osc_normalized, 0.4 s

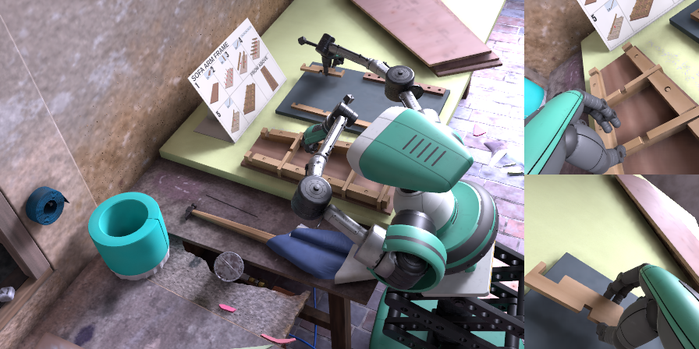R 588 -726 97, 11 -2 -99, -13 -99 1, 31, tips 15 23 124, 24 69 126, 6 69 125, -9 40 60, -21 40 55. L 483 -215 148, -1 -4 -100, -100 5 1, 24, tips 15 -27 124, 24 -66 125, 7 -66 125, -10 -40 66, -22 -39 59. Base. Camera 42 1073 1445, 32 -62 -71, -93 -34 -12

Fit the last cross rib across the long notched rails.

[0.002, -0.005, 0.203, 0.000, 0.000, 0.000, 0.65, 0.000, 0.000, 0.000, 0.000, 0.000, 0.000, 0.000, 0.000, 0.000, 0.000, 0.005, -0.008, -0.002, 0.005, -0.006, 0.000, 0.000, 0.000, 0.000, 0.000, 0.000, 0.51, 0.000, 0.000, 0.000, 0.000, 0.000, 0.000, 0.000, 0.000, 0.000, 0.000, 0.000, 0.000, 0.000, 0.000, 0.000, 0.000, 0.000, 0.000]
